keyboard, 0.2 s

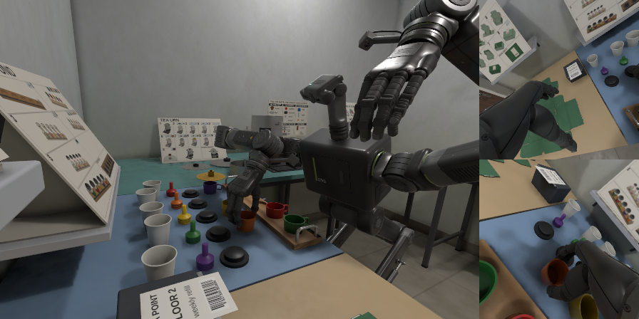R 24 291 577, 0 100 1, -71 0 -71, 49, tips 15 12 125, 24 77 126, 7 76 125, -10 40 65, -21 39 59. L 227 25 370, -1 100 0, 82 0 57, 96, tips 15 12 123, 21 -106 124, 4 -106 125, -13 -107 122, -28 -104 102. Base. Camera 327, 1 21 98, 100 -3 0

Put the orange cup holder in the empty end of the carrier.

R> a1 r23 w3 k1 e2 x16 thumb 1 3 -1 index 0 -2 0 middle -1 -2 0 ring 0 0 -1 little 0 0 -1
